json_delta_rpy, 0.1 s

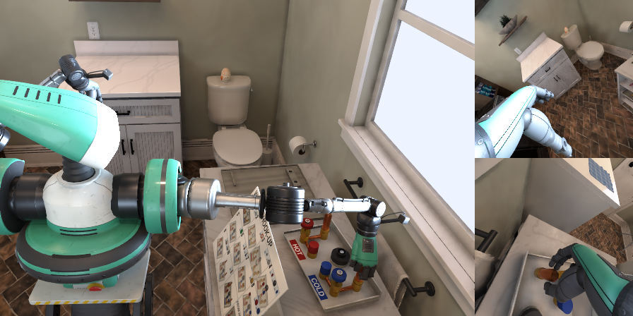R 39 -809 923, 28 -6 -96, -95 15 -29, 31, tips 15 23 124, 23 70 125, 7 70 126, -10 40 66, -22 39 60. L 490 82 1237, 0 0 -100, -100 0 0, 96, tips 15 12 123, 21 -106 124, 4 -106 125, -13 -107 122, -28 -104 102. Base. Camera -760 -317 1884, 83 -7 -56, -6 -100 4

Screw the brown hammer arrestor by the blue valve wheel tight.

{"right": {"position": {"x": 0.4, "y": 0.1, "z": 15.3}, "rotation": {"roll": 0.0, "pitch": 1.0, "yaw": 2.0}, "grip": 0.53, "thumb": {"thumb_x": 0.0, "thumb_y": -4.3, "thumb_z": 0.0}, "index": {"index_x": 0.0, "index_y": 4.3, "index_z": 0.0}, "middle": {"middle_x": 0.0, "middle_y": 4.3, "middle_z": 0.0}}}
